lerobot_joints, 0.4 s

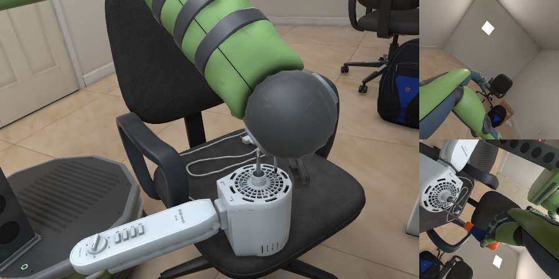R joints 110 83 8 25 -139 -116 -60, 48 -818 769, 98 -10 -17, 6 97 -22, 21, tips 25 49 145, 23 86 145, 5 82 146. L joints -21 52 0 139 -4 -83 56, 532 -86 1014, 38 -88 -27, -92 -36 -12, 118, tips 15 27 141, 23 -110 144, 6 -110 144. Torso joints 526. Camera -432 -980 987, 72 47 -52, 50 -86 -10
{"right_j1.pos": 109.6, "right_j2.pos": 83.0, "right_j3.pos": 7.8, "right_j4.pos": 24.6, "right_j5.pos": -139.1, "right_j6.pos": -116.2, "right_j7.pos": -60.3, "right_grip.pos": 18, "right_thumb_x.pos": 25.1, "right_thumb_y.pos": 48.7, "right_thumb_z.pos": 145.4, "right_index_x.pos": 22.5, "right_index_y.pos": 86.5, "right_index_z.pos": 145.2, "right_middle_x.pos": 4.6, "right_middle_y.pos": 82.4, "right_middle_z.pos": 146.4, "left_j1.pos": -20.6, "left_j2.pos": 51.6, "left_j3.pos": 0.4, "left_j4.pos": 138.9, "left_j5.pos": -4.3, "left_j6.pos": -82.8, "left_j7.pos": 55.6, "left_grip.pos": 100, "left_thumb_x.pos": 15.1, "left_thumb_y.pos": 27.5, "left_thumb_z.pos": 140.9, "left_index_x.pos": 23.2, "left_index_y.pos": -110.2, "left_index_z.pos": 143.8, "left_middle_x.pos": 6.1, "left_middle_y.pos": -110.3, "left_middle_z.pos": 143.7, "t1.pos": 525.6}

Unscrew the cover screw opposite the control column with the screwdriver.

{"right_j1.pos": 110.2, "right_j2.pos": 81.8, "right_j3.pos": 9.0, "right_j4.pos": 27.6, "right_j5.pos": -140.5, "right_j6.pos": -113.3, "right_j7.pos": -61.2, "right_grip.pos": 5, "right_thumb_x.pos": 27.7, "right_thumb_y.pos": 88.6, "right_thumb_z.pos": 130.5, "right_index_x.pos": 23.1, "right_index_y.pos": 63.5, "right_index_z.pos": 141.8, "right_middle_x.pos": 6.0, "right_middle_y.pos": 66.1, "right_middle_z.pos": 142.1, "left_j1.pos": -20.6, "left_j2.pos": 51.5, "left_j3.pos": 0.5, "left_j4.pos": 138.9, "left_j5.pos": -4.2, "left_j6.pos": -82.7, "left_j7.pos": 55.6, "left_grip.pos": 100, "left_thumb_x.pos": 15.1, "left_thumb_y.pos": 27.5, "left_thumb_z.pos": 140.9, "left_index_x.pos": 23.2, "left_index_y.pos": -110.2, "left_index_z.pos": 143.8, "left_middle_x.pos": 6.1, "left_middle_y.pos": -110.3, "left_middle_z.pos": 143.7, "t1.pos": 525.1}
